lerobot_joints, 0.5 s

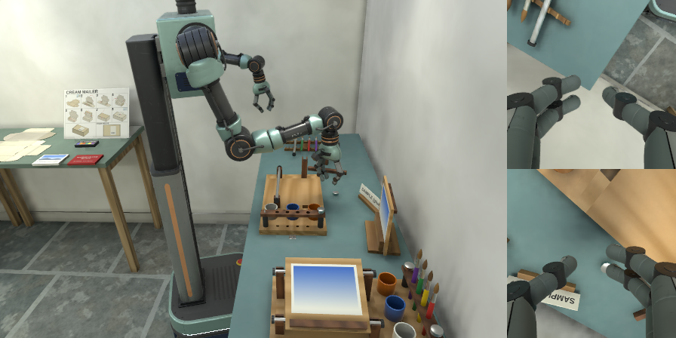R joints 12 -2 92 -1 -102 -119, 489 -224 119, 4 1 -100, -49 87 -1, 29, tips 0 -24 146, 12 23 146, -12 23 146. L joints -23 68 120 54 -74 41, 373 423 191, 15 3 -99, -97 -21 -15, 22, tips 0 20 146, 12 -19 147, -12 -19 146. Torso joints 865. Base. Camera 83 -1252 767, 11 87 -48, 99 -16 -6
{"right_j1.pos": 11.6, "right_j2.pos": -1.7, "right_j3.pos": 92.5, "right_j4.pos": -1.3, "right_j5.pos": -101.7, "right_j6.pos": -119.1, "right_grip.pos": 23, "right_thumb_x.pos": 0.0, "right_thumb_y.pos": -23.8, "right_thumb_z.pos": 145.5, "right_index_x.pos": 11.5, "right_index_y.pos": 22.6, "right_index_z.pos": 146.2, "right_middle_x.pos": -11.5, "right_middle_y.pos": 22.7, "right_middle_z.pos": 146.3, "left_j1.pos": -22.6, "left_j2.pos": 67.6, "left_j3.pos": 119.6, "left_j4.pos": 54.0, "left_j5.pos": -74.2, "left_j6.pos": 41.1, "left_grip.pos": 17, "left_thumb_x.pos": 0.0, "left_thumb_y.pos": 20.0, "left_thumb_z.pos": 145.5, "left_index_x.pos": 11.5, "left_index_y.pos": -18.9, "left_index_z.pos": 146.8, "left_middle_x.pos": -11.5, "left_middle_y.pos": -18.9, "left_middle_z.pos": 146.4, "t1.pos": 864.8, "forward.pos": 0.0, "left.pos": 0.0, "turn_left.pos": 0.0}

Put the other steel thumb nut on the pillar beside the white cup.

{"right_j1.pos": 22.9, "right_j2.pos": -8.4, "right_j3.pos": 63.6, "right_j4.pos": -7.7, "right_j5.pos": -86.8, "right_j6.pos": -128.5, "right_grip.pos": 23, "right_thumb_x.pos": 0.0, "right_thumb_y.pos": -23.9, "right_thumb_z.pos": 145.5, "right_index_x.pos": 11.5, "right_index_y.pos": 22.7, "right_index_z.pos": 146.1, "right_middle_x.pos": -11.5, "right_middle_y.pos": 22.8, "right_middle_z.pos": 146.3, "left_j1.pos": -22.9, "left_j2.pos": 68.0, "left_j3.pos": 119.8, "left_j4.pos": 54.1, "left_j5.pos": -73.8, "left_j6.pos": 41.4, "left_grip.pos": 17, "left_thumb_x.pos": 0.0, "left_thumb_y.pos": 19.8, "left_thumb_z.pos": 145.7, "left_index_x.pos": 11.5, "left_index_y.pos": -18.9, "left_index_z.pos": 146.7, "left_middle_x.pos": -11.5, "left_middle_y.pos": -19.1, "left_middle_z.pos": 146.3, "t1.pos": 864.8, "forward.pos": 0.0, "left.pos": 0.0, "turn_left.pos": 0.0}
